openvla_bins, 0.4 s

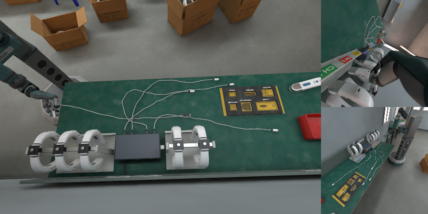R -553 33 858, 31 95 0, 95 -31 7, 1, tips 9 34 124, 16 56 126, 7 45 63. Base. Camera 989, -3 -33 -94

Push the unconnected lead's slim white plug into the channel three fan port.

140 128 141 144 124 128 0 128 128 128 128 128 128 128 128 128 128 128 128
